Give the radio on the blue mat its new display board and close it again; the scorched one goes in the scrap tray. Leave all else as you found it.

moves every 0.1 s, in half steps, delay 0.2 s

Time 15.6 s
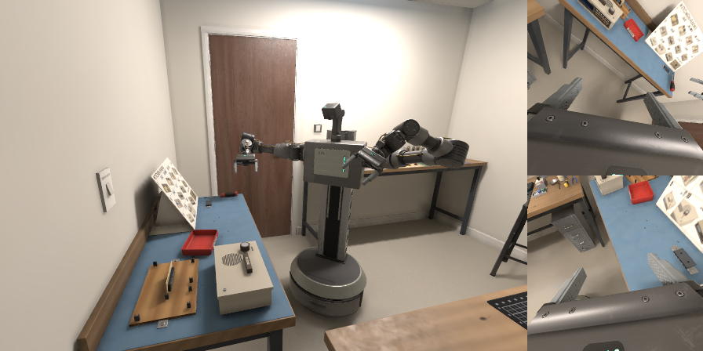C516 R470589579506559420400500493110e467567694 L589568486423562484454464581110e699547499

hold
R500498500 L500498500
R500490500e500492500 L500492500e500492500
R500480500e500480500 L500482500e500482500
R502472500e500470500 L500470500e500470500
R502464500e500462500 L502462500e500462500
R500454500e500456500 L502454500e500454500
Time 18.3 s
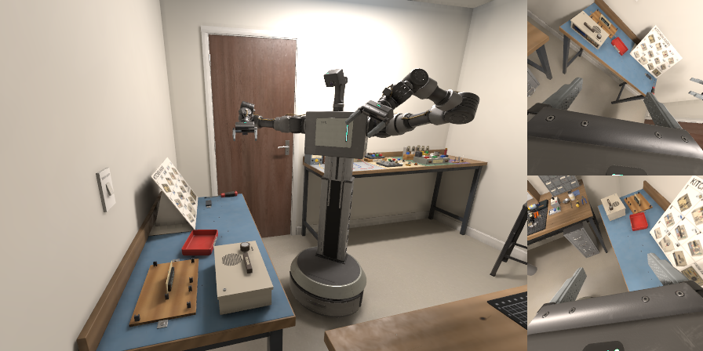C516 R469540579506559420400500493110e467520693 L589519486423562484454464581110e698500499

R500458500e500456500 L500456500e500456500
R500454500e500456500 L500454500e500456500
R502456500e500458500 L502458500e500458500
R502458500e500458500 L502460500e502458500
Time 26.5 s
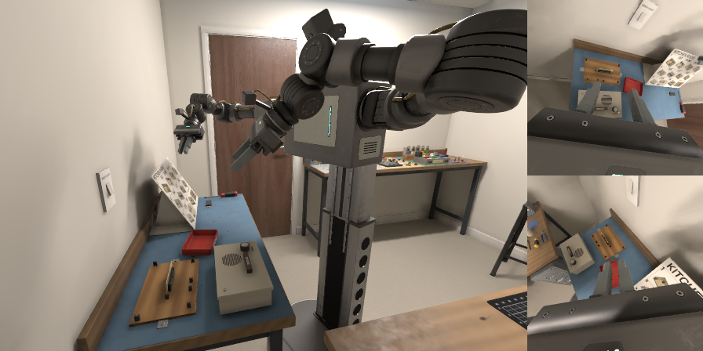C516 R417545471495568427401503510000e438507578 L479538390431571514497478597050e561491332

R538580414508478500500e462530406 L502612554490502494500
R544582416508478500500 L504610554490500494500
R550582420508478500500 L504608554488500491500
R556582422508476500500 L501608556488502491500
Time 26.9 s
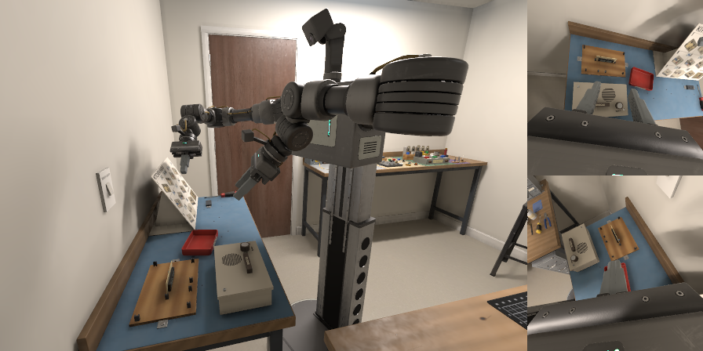C516 R423559456506571430400504496000e432512564 L478557399434575510497484599050e549500336

R557582427508476502500 L499610556488502491500
R561582429508476504500 L500608554488502493500
R567580433508478504500 L502598548490502494500
R573578435506478504500 L504588544492502494500e464560554
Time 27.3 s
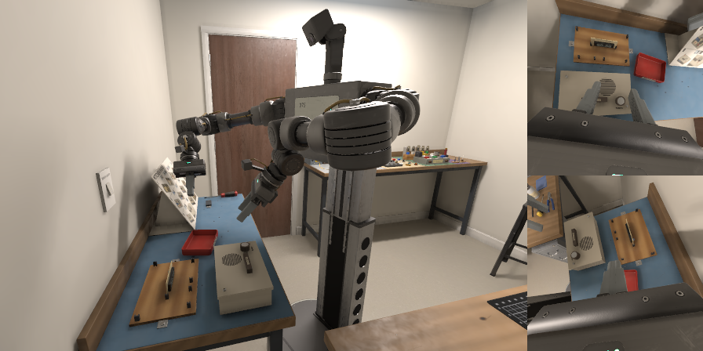C516 R435577438517576437402504478000e428522541 L479582412439579504497493600050e531517350

R577578439506476504500 L502572534492500496500
R579576441506476506500 L501556528494500498500
R576570447506478506500 L501540520496500498500
R570562453504480506500 L501524512
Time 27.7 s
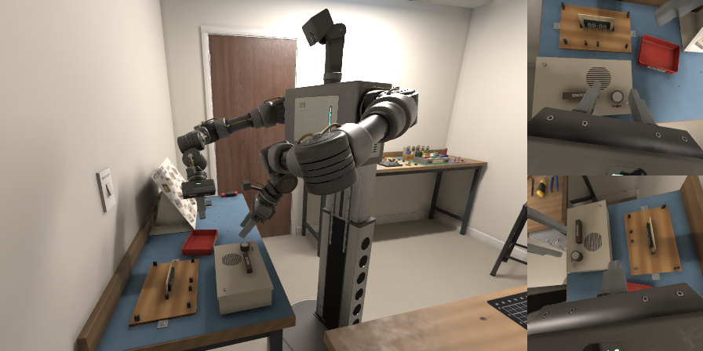C516 R449593426525579444407503463000e430530523 L479598420442581500498499600050e525528359

R560550463502482504500 L502510506
R547538474502486504500
R531524483502490502500
R518516491
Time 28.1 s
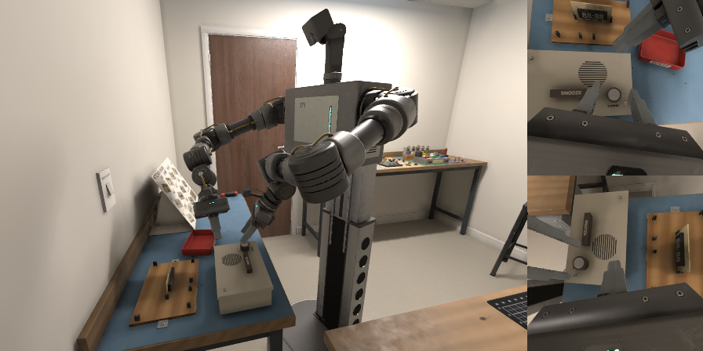C516 R462605417529581450413501451000e433536511 L479603422443582499498500600050e524531361

R508508496500498500500
R504504498
hold
hold
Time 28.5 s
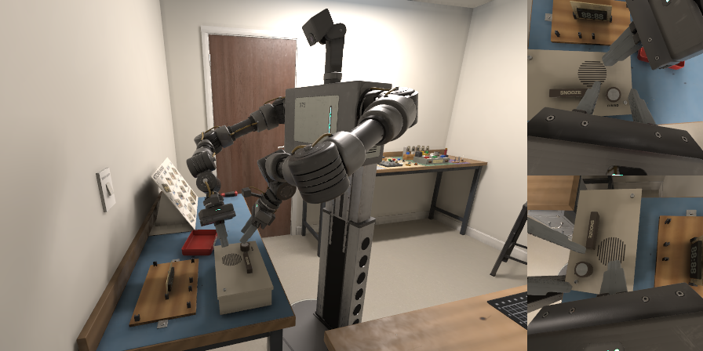C516 R465608415530582451415500448000e435537508 L479603422443582499498500600050e524531361

hold
R500508500 L500510500
R500516502 L500522500498500500500
R502522502 L502530500
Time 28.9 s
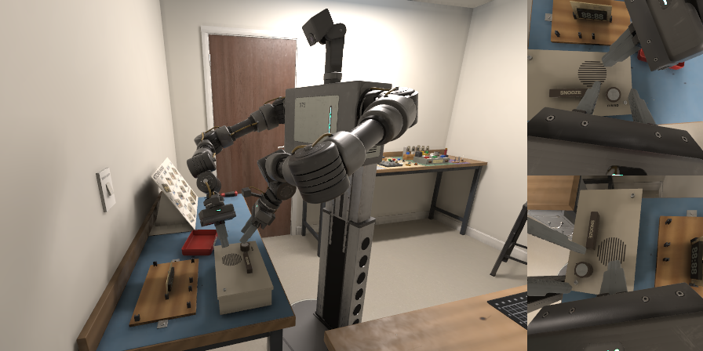C516 R466608415530582451415500448000e435537508 L479603422443582499498500600050e524531361

R502522502 L504530502
R502522500500500502500 L504530500
R502520500 L502526500
R502514500 L500520500
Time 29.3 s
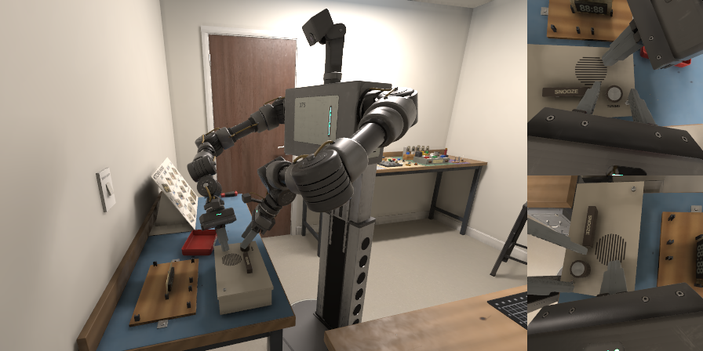C516 R466613415530582451415500448000e436540508 L479609422443582498498501600050e527537361

R500512502 L500516500
R500516502 L500510500
L500508500
hold
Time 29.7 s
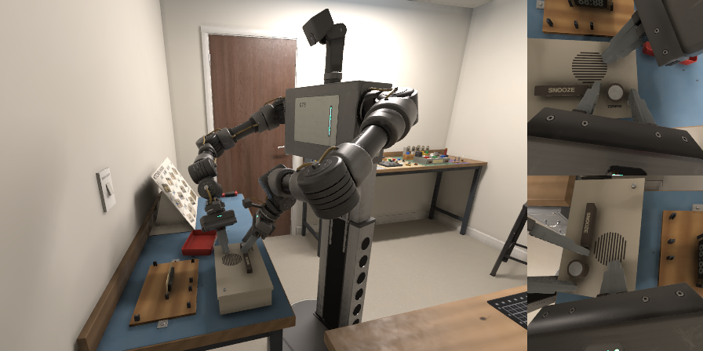C516 R466613415529582450415499448000e436540509 L479612422443582498498501600050e529539360

hold
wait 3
L496500498
hold
L496502496
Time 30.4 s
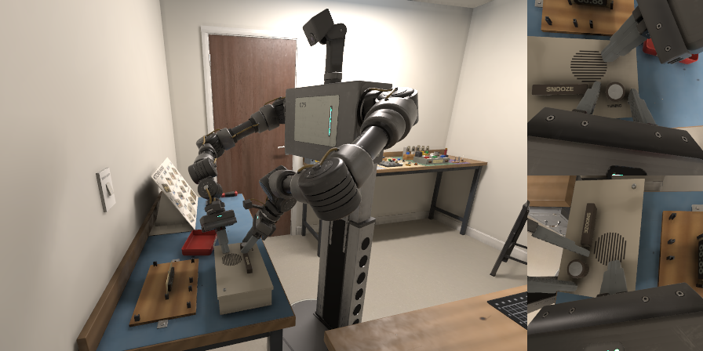C516 R466613415529581450415499448000e436541509 L479613422443582498498501600050e529540360

hold
hold
hold
L498500500500500500460
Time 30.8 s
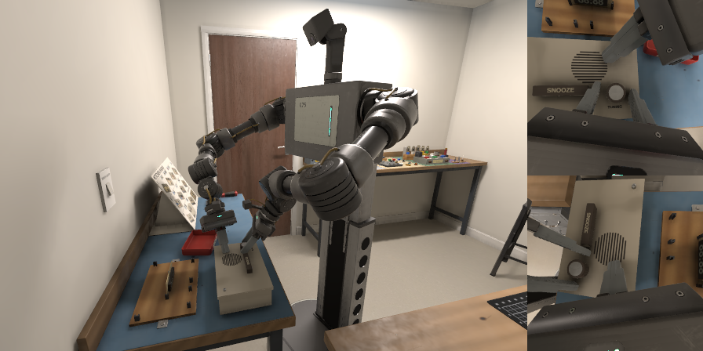C516 R466613415530581450415499448000e436541509 L479613422443582498498501600050e530540360

L498500500500500500460
L498500500500500500460
L498500498500500500468
hold
hold
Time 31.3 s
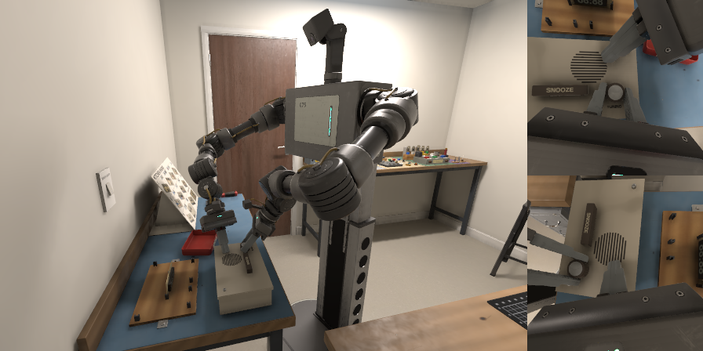C516 R466613415530581450415499448000e436541509 L479613422442582498498501600031e529540360

R500520502 L498498496
R500522502 L498494496
R500524502 L498490496
R500526502 L498486496
L498480498
R502528502 L498474498
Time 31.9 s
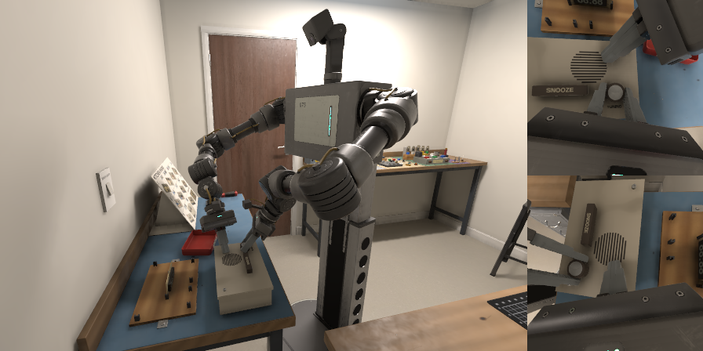C516 R466613415530581450415499448000e436541509 L479613422443582498498501600030e529539360

L500472498500500502500
L498486498
L496488498
L496488496
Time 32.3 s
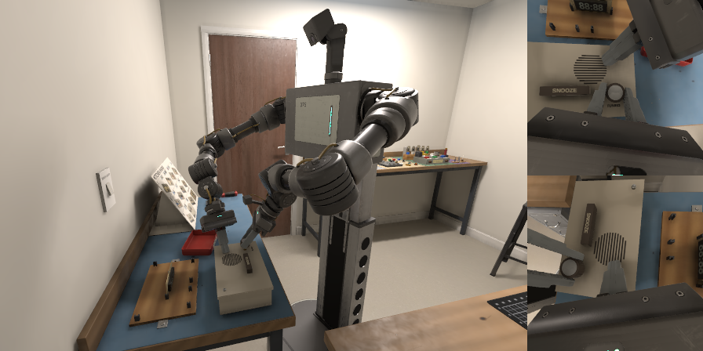C516 R466613415529581449414499448000e436541509 L480608422442582498498501600030e527537361

L496486496
L496486496
L496488498
L496492498
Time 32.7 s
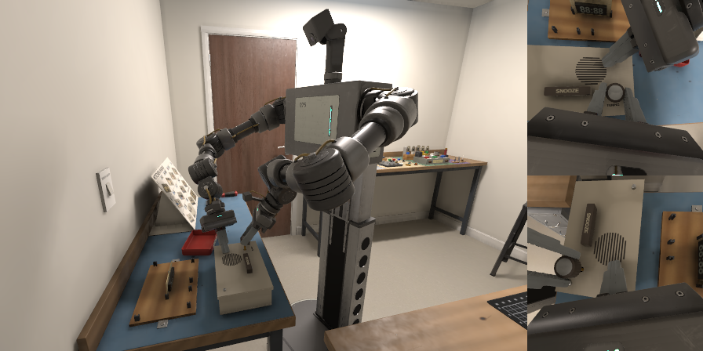C516 R466613415529581449415499448000e436541509 L479606422442582498498501600030e525534361

hold
hold
hold
hold
